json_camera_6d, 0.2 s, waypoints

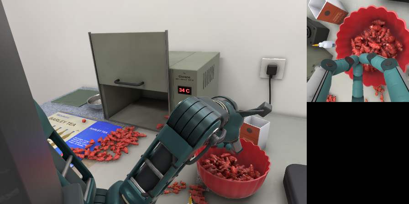R 181 104 530, 37 56 74, -44 81 -39, 3, tips 0 -6 152, 10 6 152, -9 5 153. Camera 441, -7 -92 -40
{"arm": {"position": [0.181, 0.104, 0.530], "rotation": [0.818, 0.179, -0.547, -0.437, 0.811, -0.389], "gripper": 0.003, "thumb": [0.000, -0.006, 0.152], "index": [0.010, 0.006, 0.152], "middle": [-0.009, 0.005, 0.153]}}

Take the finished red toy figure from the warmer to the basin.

{"arm": {"position": [0.182, 0.119, 0.537], "rotation": [0.818, 0.178, -0.547, -0.437, 0.811, -0.388], "gripper": 0.000, "thumb": [0.000, -0.005, 0.151], "index": [0.004, 0.003, 0.149], "middle": [-0.003, 0.003, 0.150]}}
